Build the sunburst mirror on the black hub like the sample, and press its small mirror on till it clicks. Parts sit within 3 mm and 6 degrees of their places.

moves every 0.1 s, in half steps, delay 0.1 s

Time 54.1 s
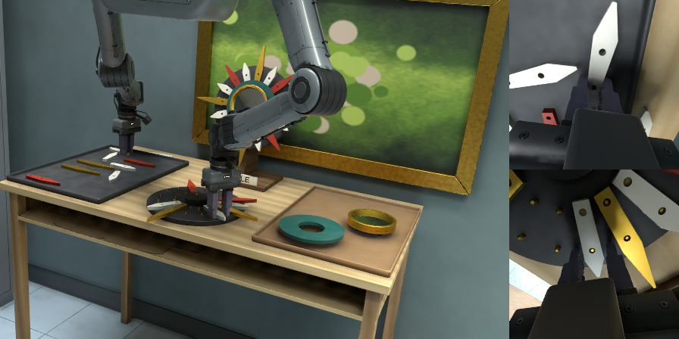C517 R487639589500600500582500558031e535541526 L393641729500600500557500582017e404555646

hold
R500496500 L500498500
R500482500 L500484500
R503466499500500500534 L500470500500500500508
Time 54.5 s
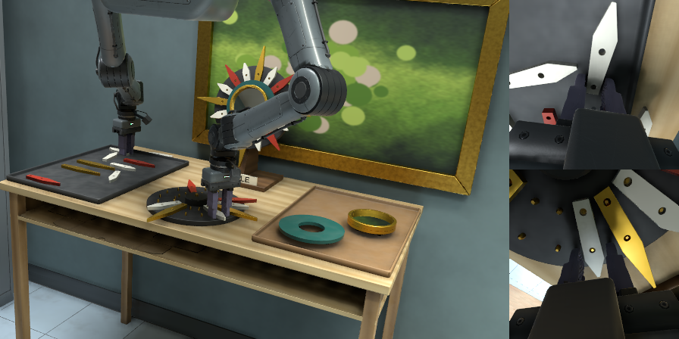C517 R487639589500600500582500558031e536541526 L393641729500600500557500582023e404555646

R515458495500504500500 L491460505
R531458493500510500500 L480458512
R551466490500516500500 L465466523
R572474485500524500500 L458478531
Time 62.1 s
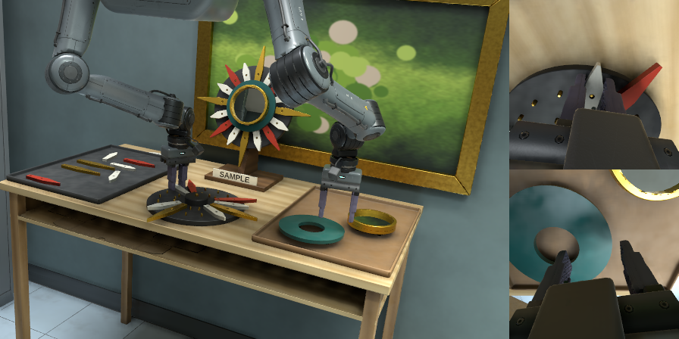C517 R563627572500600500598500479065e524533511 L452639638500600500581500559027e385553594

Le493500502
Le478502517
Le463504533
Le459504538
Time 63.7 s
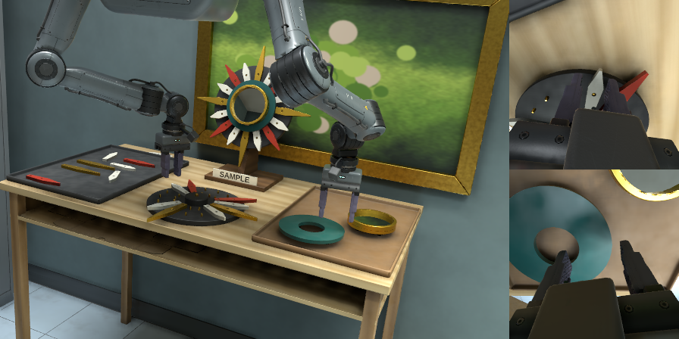C517 R563627572500600500598500479065e524533511 L445630643500600500578500563031e367552608

L404488563502480501500
L396496569502478501500
L392500572500478500500
L391500571500478500500
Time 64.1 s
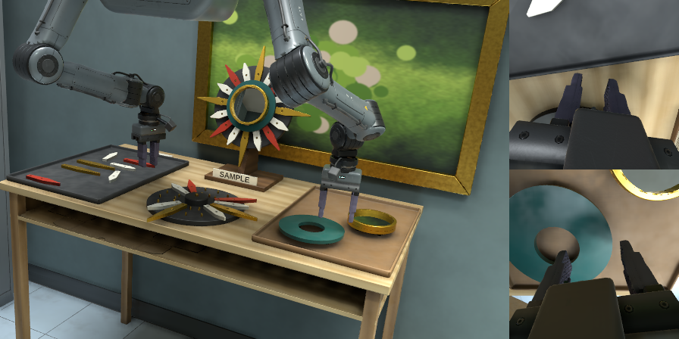C517 R563627572500600500598500479065e524533511 L427627655500600500569500572031e369547590

L391500571502478501500
L392500572502480501500e581522519
L392500572501480503500e572528546
R499500502 L398502569499480502500e558528559
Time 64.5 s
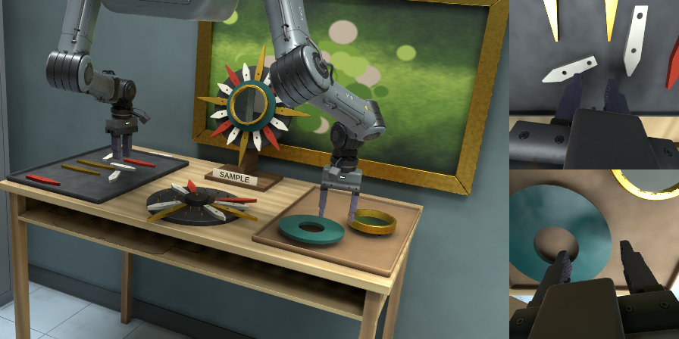C517 R563627572500600500598500479065e524533511 L400627672500600500555500583031e390549584

L410506559500480500500e536526568
L424512552502484501500e512520563
L436518542501488503500e495516552
L457518528499490502500e489510539
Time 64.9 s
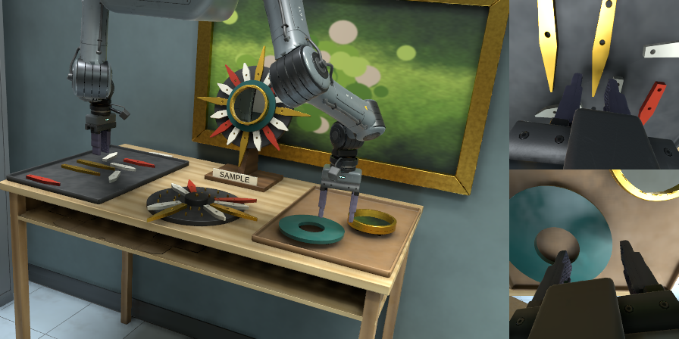C517 R563627572500600500598500479065e524533511 L381629684500600500543500590031e400555598

L474512518500494500500e489506523
L488508508e494502510
hold
hold
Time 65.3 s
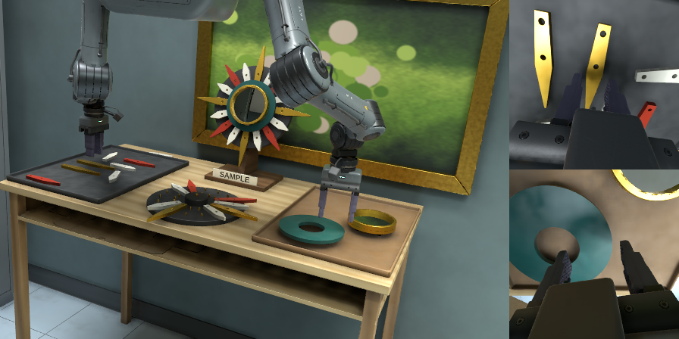C517 R563627572500600500598500479065e524533511 L376632688500600500540500592031e398556604

hold
hold
L499516502
L499532504
L499536502
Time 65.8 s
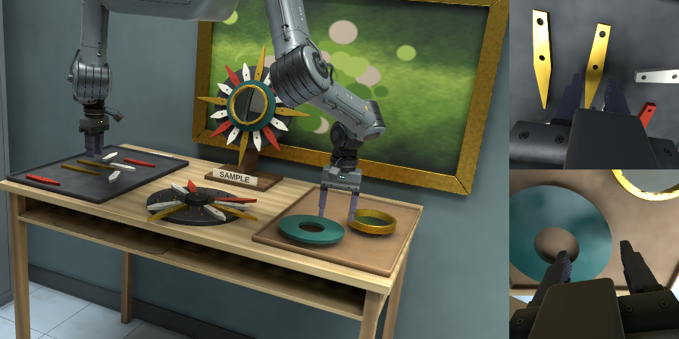C517 R563627572500600500598500479065e524533511 L376632688500600500540500592031e398557604

L500534500
L501524498
L500514500500500500485
hold
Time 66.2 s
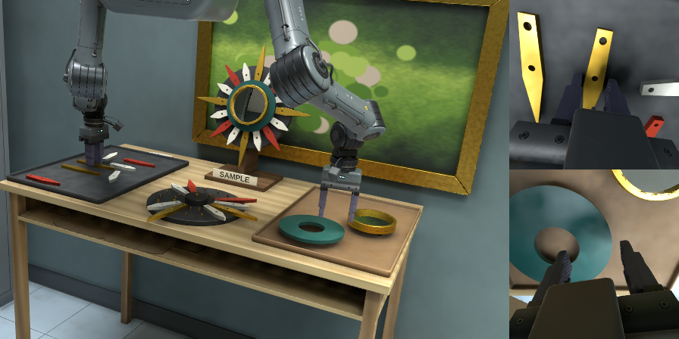C517 R563627572500600500598500479065e524533511 L376641688500600500540500592031e394557605

hold
hold
hold
hold
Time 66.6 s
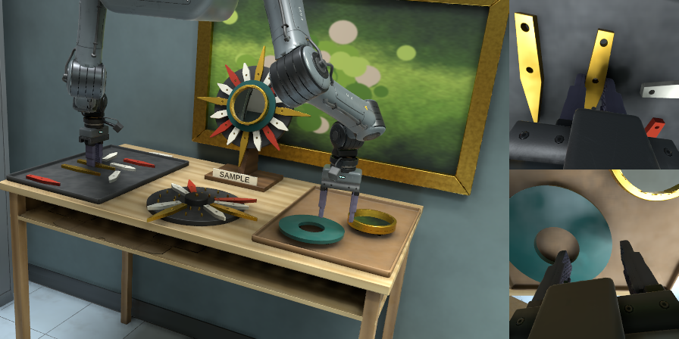C517 R563627572500600500598500479065e524533511 L376641688500600500540500592023e394557606

L500498500
L500482500500500500490
L501464498
L507456494500508500500
L516458487500520500500
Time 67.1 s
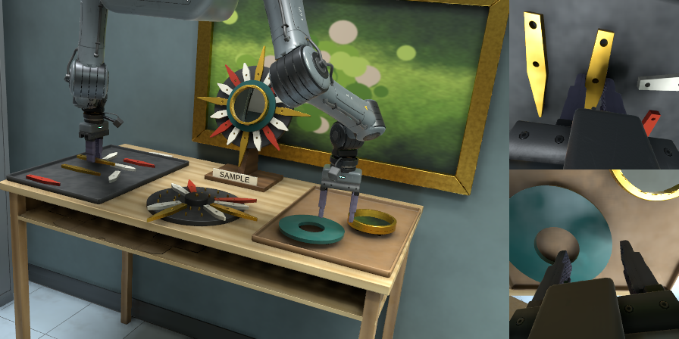C517 R563627572500600500598500479065e524533511 L376636688500600500541500591023e396557605

L526462478500534500500
L533470470500546500500
L542482465500558500500
L548490459500566500500
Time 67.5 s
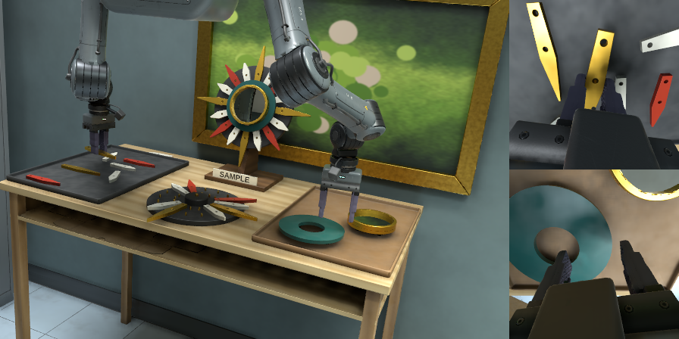C517 R563627572500600500598500479065e524533511 L382628683500600501566500575023e399555598

L551496458500568500500
L550500460498568499500
L550500460498568499500
L550500460500568500500
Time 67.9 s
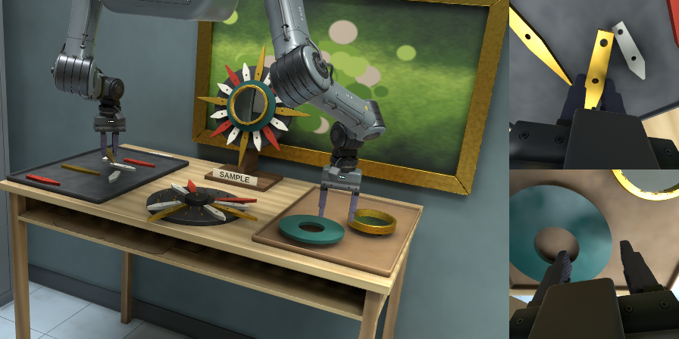C517 R563627572500600500598500479065e524533511 L393627673500600500595500532023e392552589

L549500457500568500500e427484489
L548500459499568497500e425484501
L550500460499570497500e427484512
L552500460500568500500e425484522
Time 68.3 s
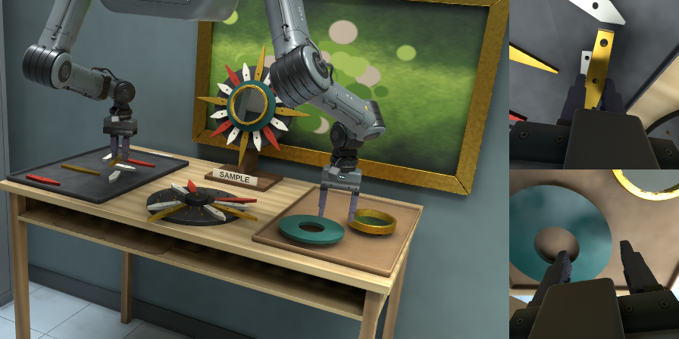C517 R563627572500600500598500479065e524533511 L403627665500600500599501487023e376548587

L550502460500568500500e427486534
L551500458498568499500e434490547
L551500458499568497500e443492557
L552500460499568497500e456496562
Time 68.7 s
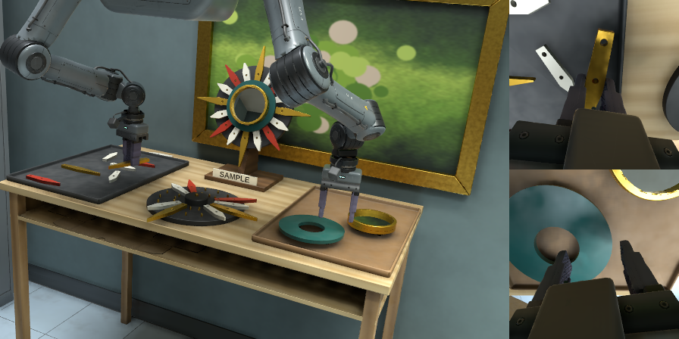C517 R563627572500600500598500479065e524533511 L415627654499600500574501433023e359545595

L550500460500568500500e470500566
L550500460500568500500e482504568
L551502458500568500500e493508566
L551502458498568499500e506510562
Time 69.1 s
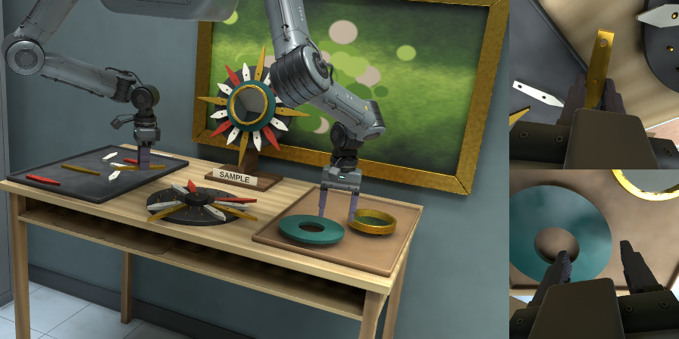C517 R563627572500600500598500479065e524533511 L426627645500600500531501405023e351544610

L551500458498568499500e519514557
L550500460500568500500e525516551
L545506462500562500500e530518548
L539514466498554499500
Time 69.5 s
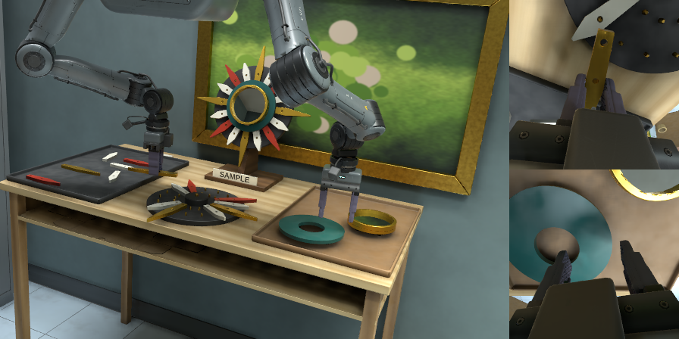C517 R563627572500600500598500479065e524533511 L437628636500600501479500402023e355547624

L534520475498544499500
L526526478498532499500
L516522487500520500500
L507516494500512500500
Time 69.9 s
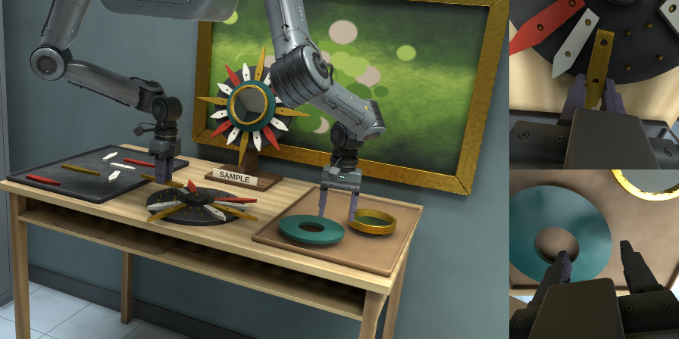C517 R563627572500600500598500479065e524533511 L444633630500600500451500413023e361550633

L503512497
L501510498
L500506500
hold
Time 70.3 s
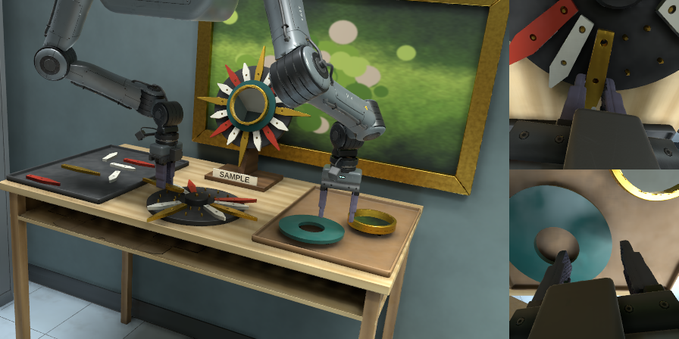C517 R563627572500600500598500479065e524533511 L444635629500600500448500415023e363550637

hold
hold
L501502498
L501504498
L503510499
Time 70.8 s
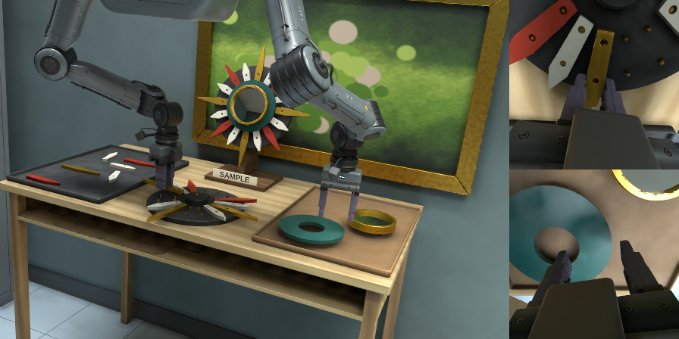C517 R563627572500600500598500479065e524533511 L444635629500600500448500415023e363550637

L500514500
L500514500
L500512500500500500510
L501506498500500500508
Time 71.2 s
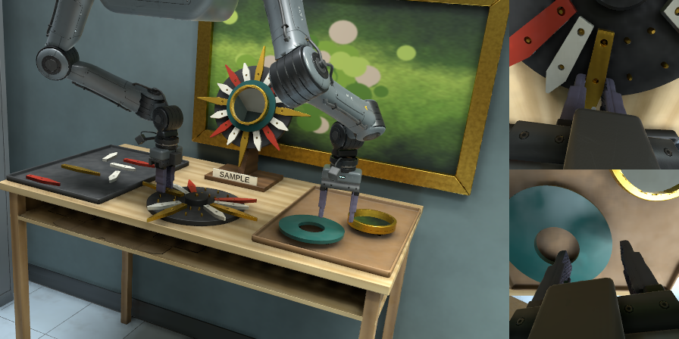C517 R563627572500600500598500479065e524533511 L444638629500600500448500415023e364550639

hold
hold
hold
hold
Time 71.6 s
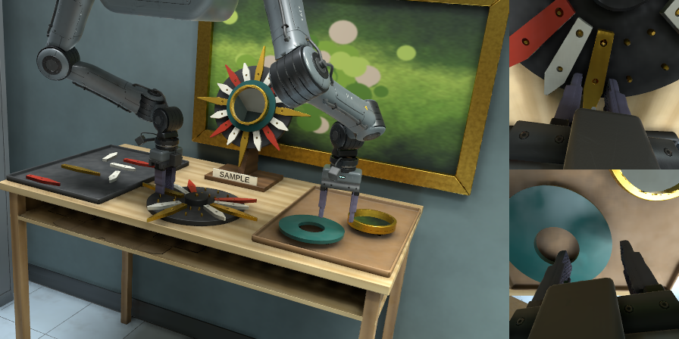C517 R563627572500600500598500479065e524533511 L445639629500600500448500415031e364550639

L499496502
L500482500
L499466502
L492462510
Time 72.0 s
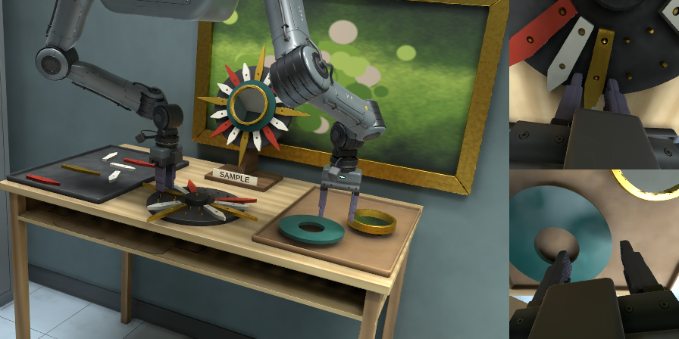C517 R563627572500600500598500479065e524533511 L445637629500600500448500415031e364550638

L480466524
L464474542500498500500
L451480558500496500500
L440486571500494500500
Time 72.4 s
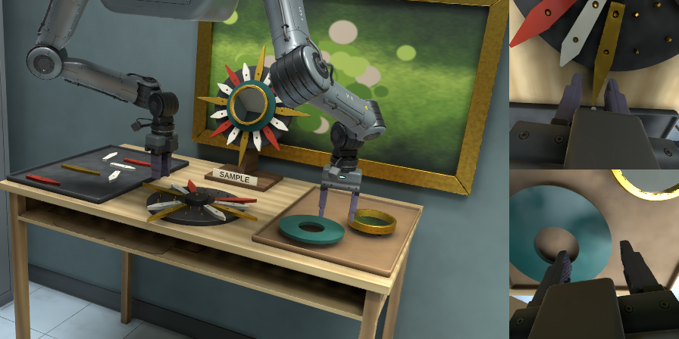C517 R563627572500600500598500479065e524533511 L440629635500600500448500414031e359549632

L434492580500494500500e466478510
L430498584500494500500
L430500586502494501500
L431500583500494500500
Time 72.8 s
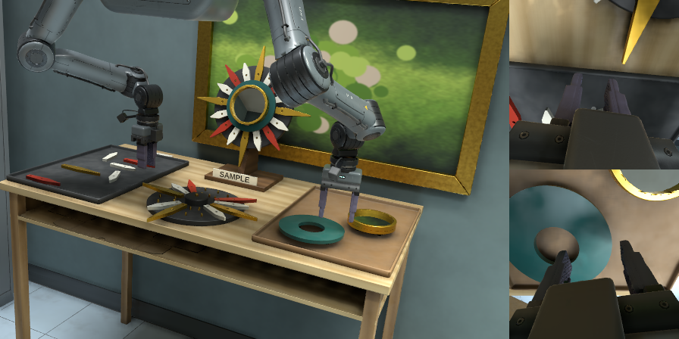C517 R563627572500600500598500479065e524533511 L424627654500600500453500412031e351544633

L431500583500494500500
L432500585500494500500
L433500583500494500500
L438504577500494500500
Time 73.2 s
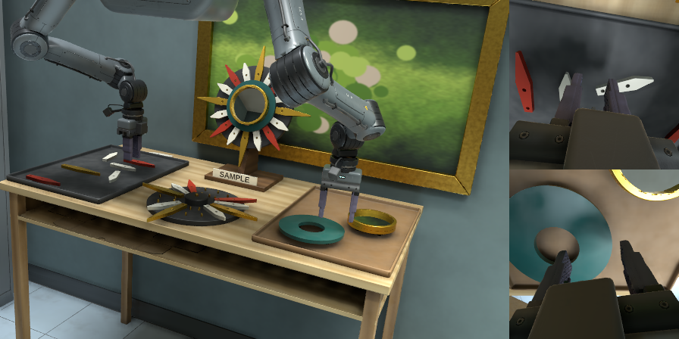C517 R563627572500600500598500479065e524533511 L411627670500600500456500410031e344537640

L444510566
L455516553501498503500
L467518541502496501500
L480516524
